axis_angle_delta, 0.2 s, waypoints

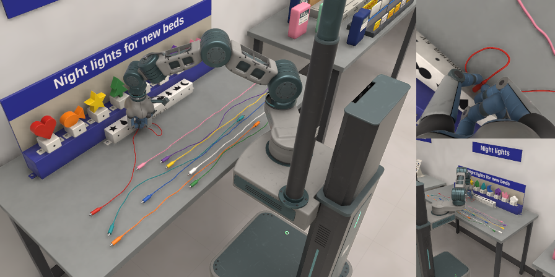R 593 192 32, 13 -6 -99, -1 100 -6, 3, tips 0 -22 156, -16 0 128, 0 0 145, 22 0 96. Base. Camera -391 924 1056, 49 -56 -67, -75 -66 0

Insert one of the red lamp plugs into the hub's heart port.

position: 0.7 0.0 0.0; rotation: 0.24 -0.80 -0.55 0.1; gripper: 0.0; thumb: 0.0 1.3 -0.7; index: -0.1 0.0 -0.1; middle: 0.0 -1.2 -1.0; ring: 0.1 0.0 0.2
base: 0.0 0.0 0.0
